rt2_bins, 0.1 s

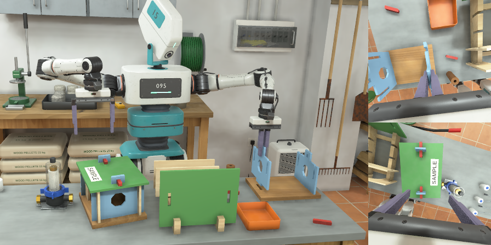R 419 -336 1111, 0 0 -100, 0 -100 0, 128. L 479 387 983, 0 0 -100, -12 -99 0, 9. Base. Camera 1951 -442 1592, -92 29 -28, 29 96 4

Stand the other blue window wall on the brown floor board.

0 128 128 128 128 128 128 0 128 129 125 128 128 128 255 128 128 128
